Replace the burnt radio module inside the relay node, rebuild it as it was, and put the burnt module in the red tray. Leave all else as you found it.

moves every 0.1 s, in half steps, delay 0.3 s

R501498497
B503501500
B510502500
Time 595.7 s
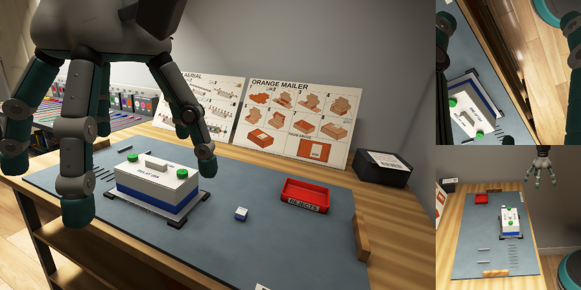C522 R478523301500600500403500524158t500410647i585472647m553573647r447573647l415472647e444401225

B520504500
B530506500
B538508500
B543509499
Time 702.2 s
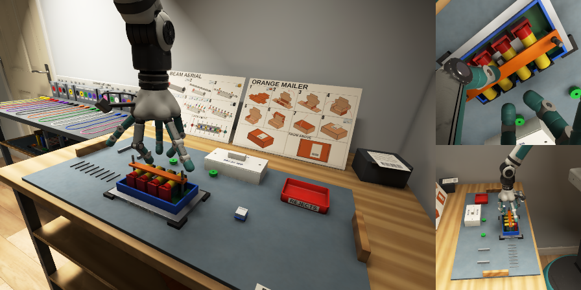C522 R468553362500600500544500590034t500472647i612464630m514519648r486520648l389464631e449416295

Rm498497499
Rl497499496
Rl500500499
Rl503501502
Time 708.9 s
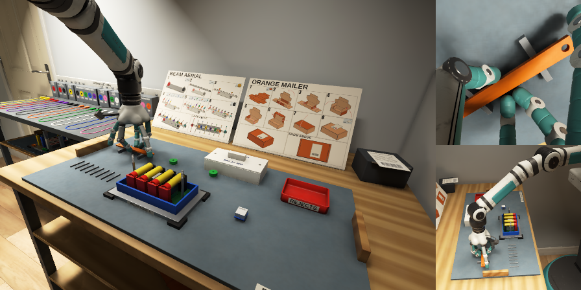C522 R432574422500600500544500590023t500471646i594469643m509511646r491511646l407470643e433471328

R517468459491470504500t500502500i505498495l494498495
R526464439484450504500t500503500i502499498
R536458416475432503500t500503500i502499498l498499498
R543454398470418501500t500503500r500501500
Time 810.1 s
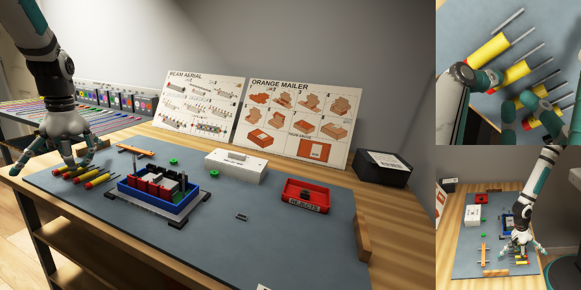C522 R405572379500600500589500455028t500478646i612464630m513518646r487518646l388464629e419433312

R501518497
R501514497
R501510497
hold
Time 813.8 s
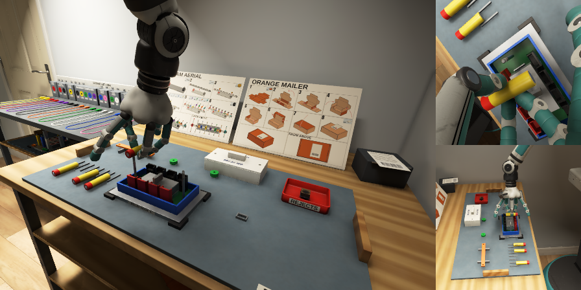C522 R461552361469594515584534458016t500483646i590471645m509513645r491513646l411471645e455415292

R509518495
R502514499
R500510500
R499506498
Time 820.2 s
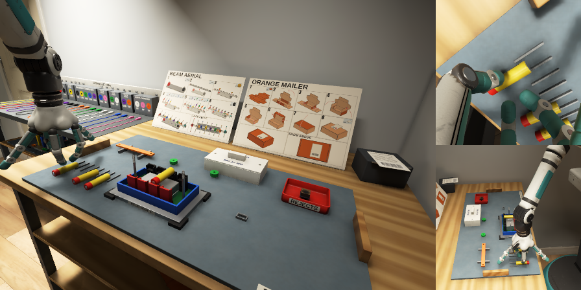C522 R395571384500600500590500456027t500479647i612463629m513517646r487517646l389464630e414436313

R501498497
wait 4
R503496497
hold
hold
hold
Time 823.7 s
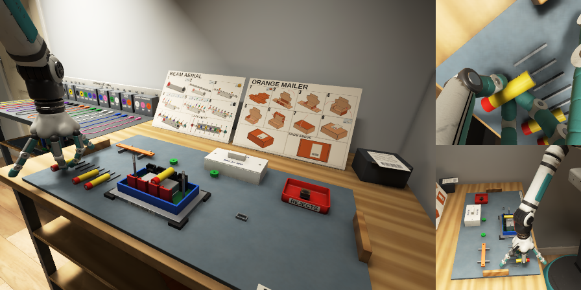C522 R396573384500600500590500455016t500484646i602467638m509514646r491514645l398467639e414438314

R598446465506500515500
R608444459506500517500
R614442457508500516500
R615444459508500516500m498492496r501494497l501500500
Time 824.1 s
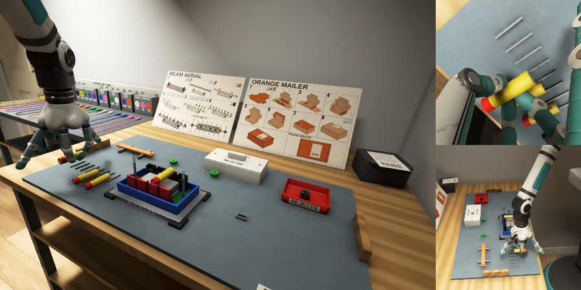C522 R407565380495600503589506456016t500484646i600467640m509514646r491514645l400467640e422428309

R615446459508500516500
R615454459508498516500
R612472457506498517500m499492496l504502502
R613488459506500517500l506502503
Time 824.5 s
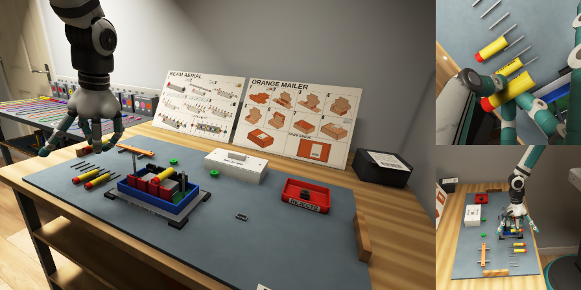C522 R431553371482598509587521456016t500484646i600467640m509513646r491514645l400468640e437416297

R613498459508500514500
R608500459508498514500r501494498l506502503
R595502464507498512500
R579502470506500511500
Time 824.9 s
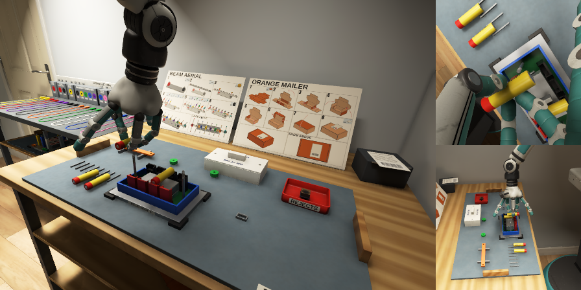C522 R455546363469594515584534458016t500484646i600467640m509513646r491514645l404469642e451412289

R552508480503500507500
R530516489501500504500
R512530493
R503538497
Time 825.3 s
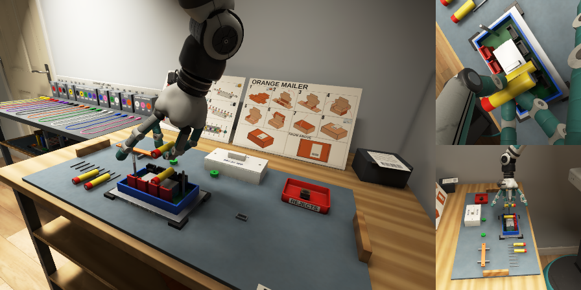C522 R476547355460589520580545461016t500484646i600467640m509513646r490514646l410471645e464415286

R499540498
R497534499
R499528498
R499520498t500510494m500492497r500493497l501500500
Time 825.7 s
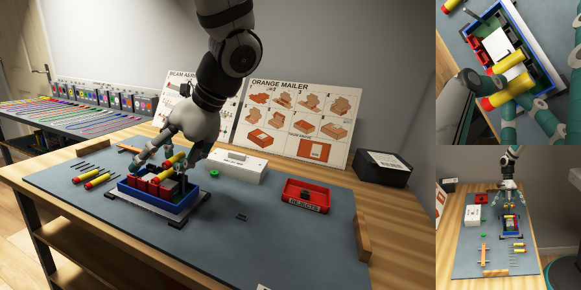C522 R480553354458588521579547461016t500484646i600467640m509513646r490514646l410471645e469419289

R499512498
R499506498
hold
R501500497
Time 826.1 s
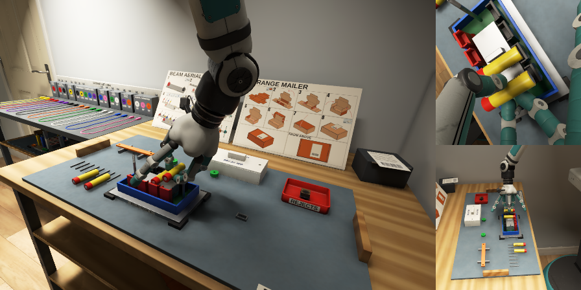C522 R480560354458588521579547461016t500484646i600467640m509513646r490514646l411471645e471422292

hold
hold
hold
hold
R497498499
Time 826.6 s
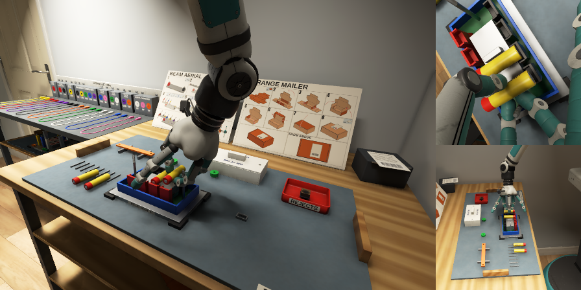C522 R480561354458588521579547461016t500484646i600467640m509513646r490514646l411471645e471423293

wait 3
R499504498499502503500
R497508499497504503500
R499508498496502501500
R499506498
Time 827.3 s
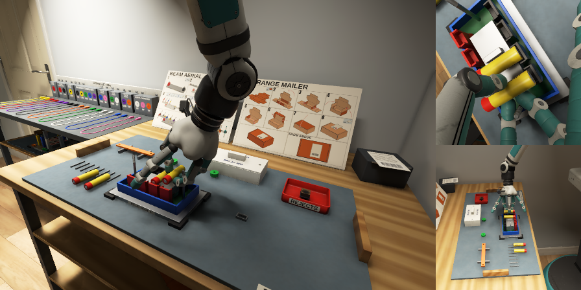C522 R480561354458588521579547461016t500484646i600467640m509513646r490514646l411471645e471423293

R499506498
R499504498
hold
R500500500
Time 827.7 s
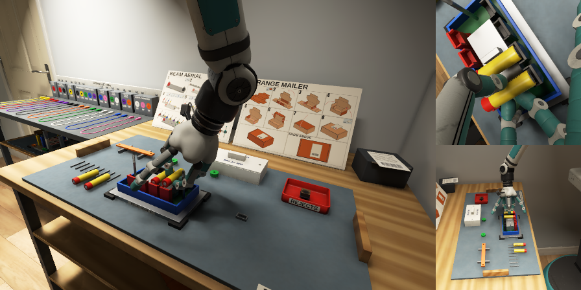C522 R480563354457588519578547459016t500484646i600467640m509513646r490514646l411471645e472425294

hold
R500502500
R502502499
R501504497
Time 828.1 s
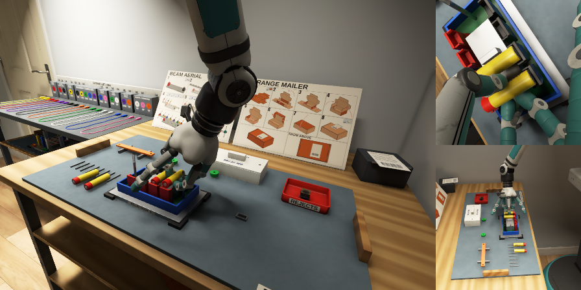C522 R480564354457588519578547459016t500484646i600467640m509513646r490514645l411471645e472425294

R501504497
R499506498
hold
hold
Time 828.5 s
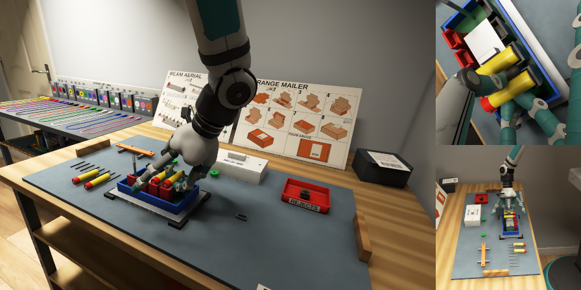C522 R480565354457588519578547459016t500484646i600467640m509513646r490513645l411471645e473426295

hold
Rt500506497m500496499r500497499
R499500498t500501500m500499500r501500500
Rt500499500m500501500r500501500
Rm501501500r499501500
Rt500499500
R499496498i501500499m502501500r498501500l498500499
R499492496t500497499m502502500r498502500
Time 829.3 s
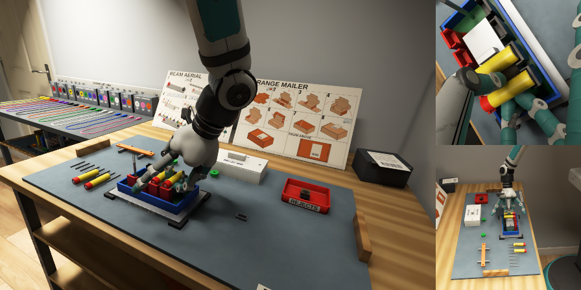C522 R480565354457588519578547459018t500482647i600467640m509513646r491514645l411471645e473426295

R499484496
R499470498
R499456498
R499442498
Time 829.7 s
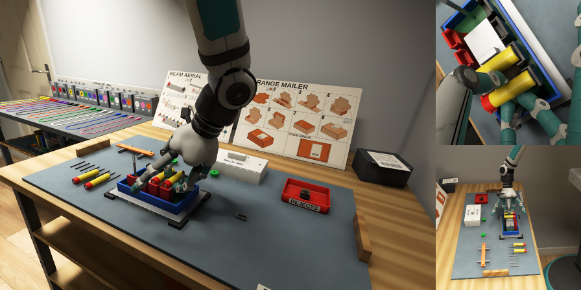C522 R480565354457588519578547459023t500480646i600467640m511515646r489516645l410471644e473426295

R499436498i504499497m501500500l493497496
R499450498498500494500t500500501i508497494m501501500r500500501l489496493
R497474499492500486500i509497493r499501501l484495490
R492492501483498468500i507498494
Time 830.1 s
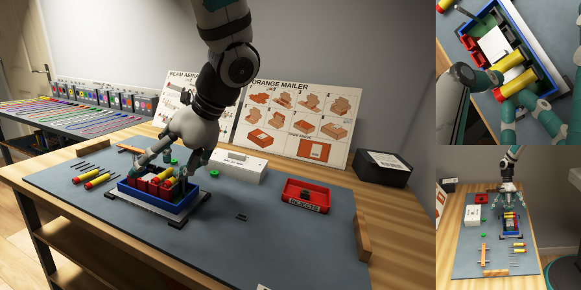C522 R480554354457588520578547459025t500478646i601467639m512516646r488517645l409471644e470421291

R488502502478496453500i505499496
R489506504479498450500i503499497l494498495
R491506504484498457500l495498496
R494512502489498472500l496498496
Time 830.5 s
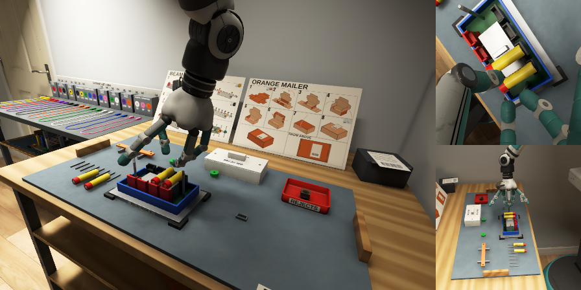C522 R479550354473596511585529457027t500478647i610464632m513517646r487517646l393466634e463415288

R499522498495500487500l498499498
R503526497
R501524497
R501516497
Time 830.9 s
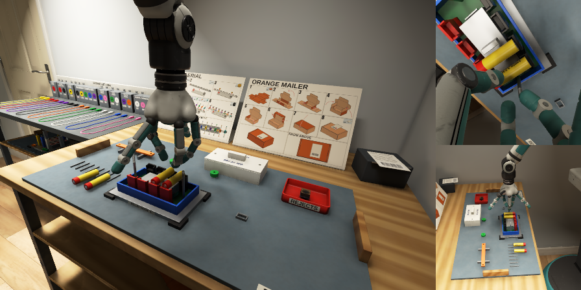C522 R478552355500600500590501456027t500478647i612464630m513517646r487517646l388464630e454414291

R501510497
hold
R499500498
hold
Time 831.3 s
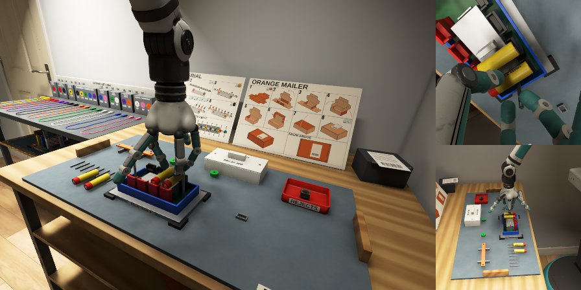C522 R479557355500600500590500456027t500478647i612464629m513517646r487517646l387463629e454416294

hold
Rt500501499
Rt500505499m498498500r502497500
Rt500505500m497497500r503496500
hold
Rt500504500m498496500r503496500
Rt500505500m498496500r503496500
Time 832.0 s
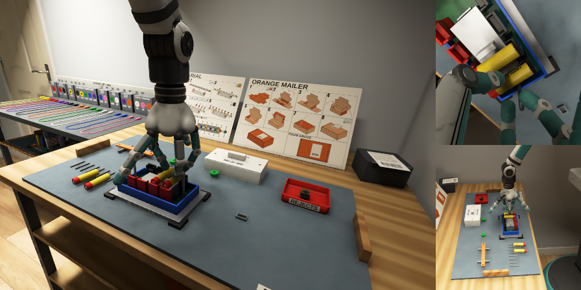C522 R478558355500600500590500456024t500481646i612464629m512516646r488516647l387463629e454417294

Rt500505500m498496500r503496500
Rt500505500m497496500r503496500
Rt500505500m497496500r503496500
Rt500505500m497496500r503496500
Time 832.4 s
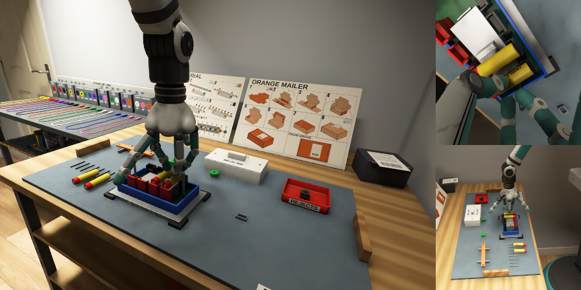C522 R478558355500600500590500456013t500487647i612464629m509512646r491512647l387463629e454417294

Rt500505500m496496500r504495501
Rt500504500m495495501r505494501
Rt500502499m494494501
R501504497t500515491i497501502m490488490r512486491l503501503
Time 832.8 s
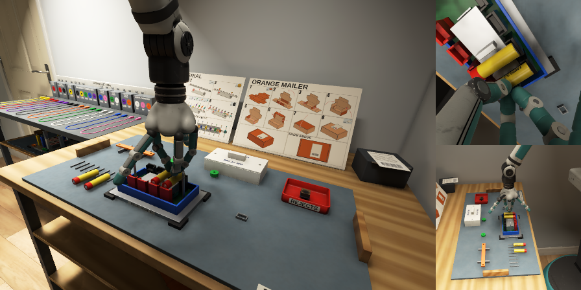C522 R478558355500600500590500456003t500493647i612464629m507508647r493508648l387463629e454417294

R501514497t500517489i494502505m489487487r514484489l506502505
R501520497t500511494i494502505m493493491r510490493l506502505
R501524497t500503498i494502505m496498496r506496497l506502505
R502526499i494502505r505496497l506502505
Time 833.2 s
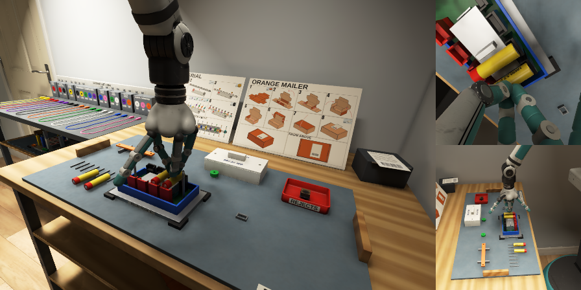C522 R478559355500600500590500456000t500495646i610464631m506505649r494504650l389464630e455417294

R501528497t500503498i494502504r505497497l506502505
R499530498i494502504l505502504
Rt500504497i497501502r505499498l502501501
R497518499t500504497i500499500r505500499l499500499
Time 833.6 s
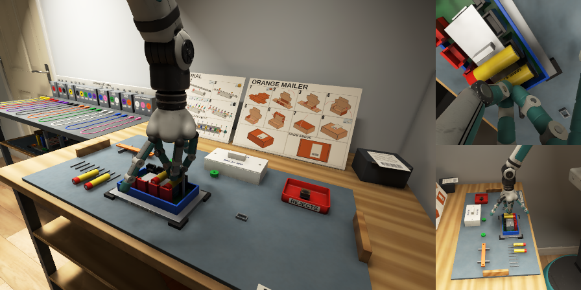C522 R479561355500600500590500456000t500494647i603467637m507506647r494503650l396466637e455419296

R497506499i501499499m496498498l499500499
R494492500t500503498i501500499
R488482502t500503498i501500499r505500498
R474480510
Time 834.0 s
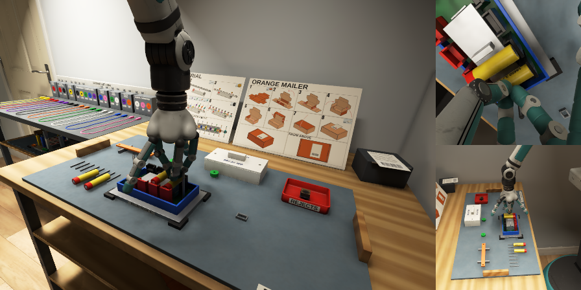C522 R479561355500600500590500456000t500493647i600467639m506505647r494503649l399467639e456419297

R459488516
R466500513
R487510505r505498498
R500518500
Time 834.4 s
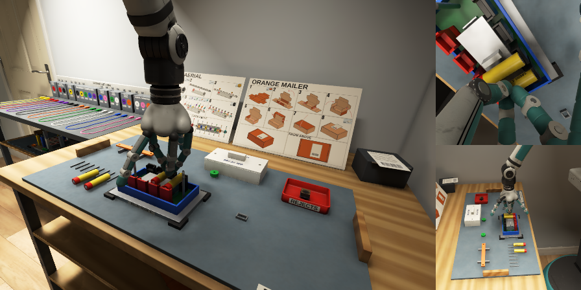C522 R475558357500600500590500456000t500494646i601467638m506506647r494505650l399467638e453417295

R501522497
R501526497
R499528498
R499530498
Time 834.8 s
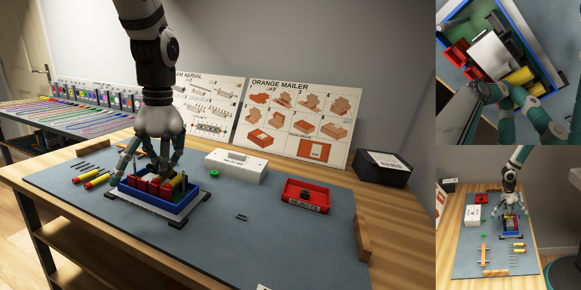C522 R471560358500600500590500456000t500494646i601467638m506506647r494505650l399467638e451418297

Rt500503498r504500499
R497518499t500503498r504501499
R496504500t500503498m496498498
R497492499t500502498
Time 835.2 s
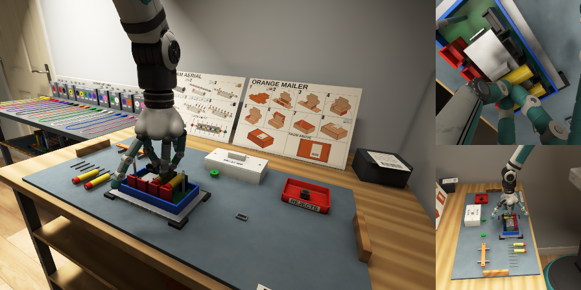C522 R472561358500600500590500456000t500493646i601467638m507505647r494502649l399467638e452419298

R499482498r504500499
R500472496
R500472496t500502499
R501478497
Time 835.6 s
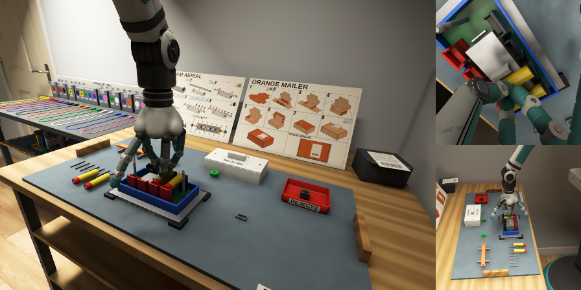C522 R471560359500600500590500456000t500493645i601467638m507506647r494505649l399467638e452419298

R502486499
R502492499t500503499
hold
hold
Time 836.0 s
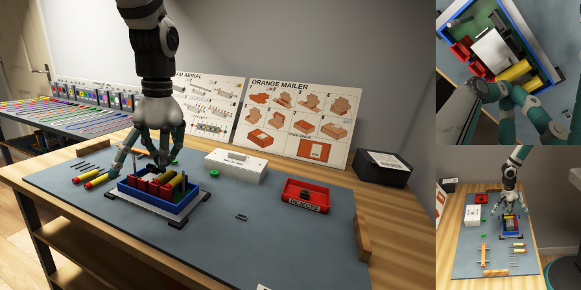C522 R471555358500600500590500456000t500493645i601467638m507506647r494505650l399467638e451416295

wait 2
R501492497i501500500m497498498r504499499
R501486497t500496500i504499497m500503499r500504500l496498497
R499478498500498500500t500487501i508498494m505509500r495512499l491497493
R497472499500496500500t500483501i509497493m507512500r490518500l490496492
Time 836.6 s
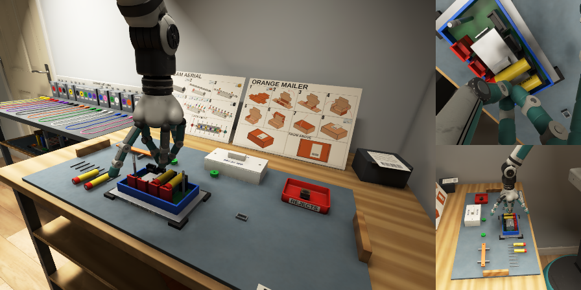C522 R471555358500600500590500456000t500494646i601467638m507506647r494505650l399467638e451416294

R492474501500484500500i508497493r492513498l492498493
R482482503500470500500t500494500r495506498
R469490508500448500500r499501498
R457492510500428500500i501500499m500501500
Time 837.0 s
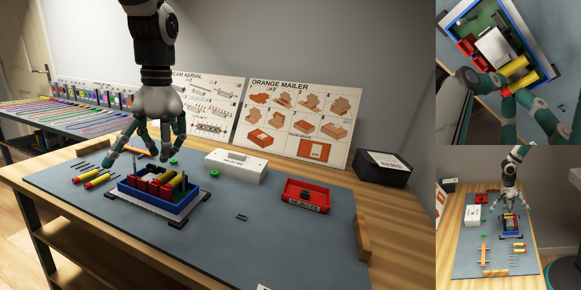C522 R471550359500600500591500459023t500480646i610465632m511514647r488517649l390464631e450413292

R446492514500414500500t500501500r501499500
R441494514500406500500
R441496514501402502500
R442496516501402502500
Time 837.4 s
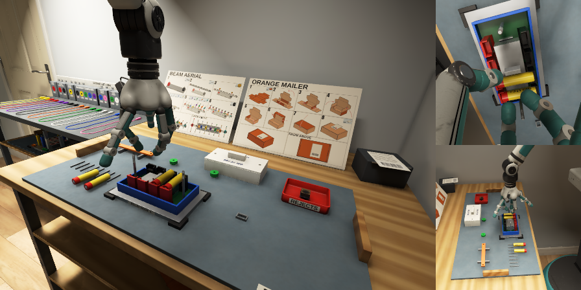C522 R463548361501600500600499502031t500477646i612463629m514518647r486520647l387464629e446412291

R440500516500402500500r500499500
R439506515500402500500
R441510514498402501500
R442512516500402500500
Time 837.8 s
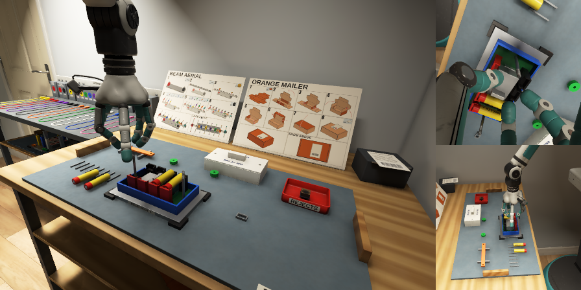C522 R449547365500600500572499569029t500478646i613464629m513518647r487519647l387464629e441412293

R442514516501402502500
R441516514501402502500
R441534514500404500500
R441552514500404500500
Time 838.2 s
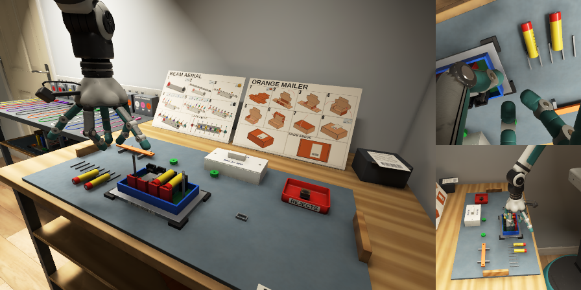C522 R436550369501600500505500600029t500478646i613464629m513518647r487518647l387464629e435415296

R444558515501408502500
R451556512501418502500
R465546509500440500500
R476534505502460499500
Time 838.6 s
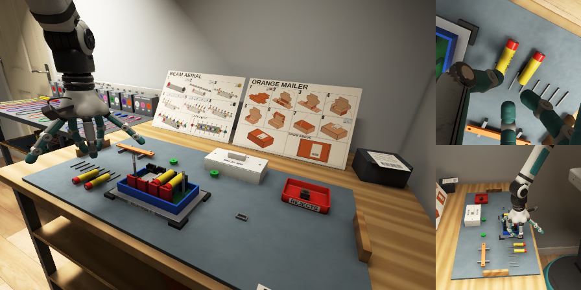C522 R423559372500600500437500578029t500478646i613464629m513518647r487518647l387464629e429420302

R487524501503478501500
R497518499501492502500
R502510499
R501506497500500500500
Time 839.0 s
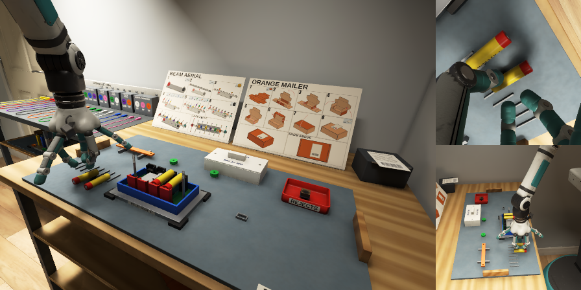C522 R415569375501600500411501545029t500478646i613464629m513518647r487518647l387464629e424428309

R501502497
hold
hold
hold
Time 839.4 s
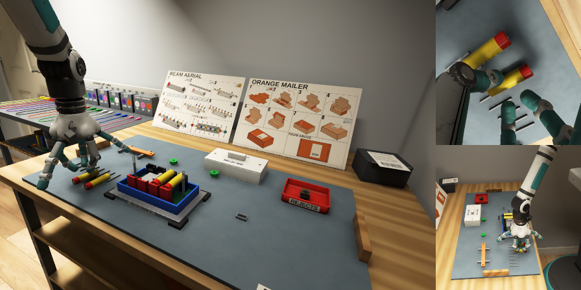C522 R415571375500600500410500544029t500478646i613464629m513518647r487518647l387464629e424430310

hold
hold
R503498497
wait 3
R499500498500506500500
R496504500500512500500
R498510501500510500500
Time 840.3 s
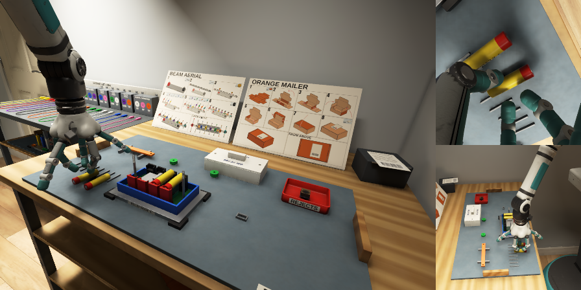C522 R415571375500600500410500544029t500478646i613464629m513518647r487518647l387464629e424430310

R500516500
R501520497
R501518497
R501514497
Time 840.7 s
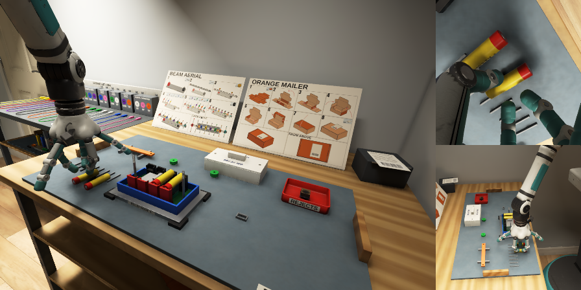C522 R414573375500600500413500549029t500478646i613464629m513518647r487518647l387464629e423431311

R501508497
R501504497
hold
hold
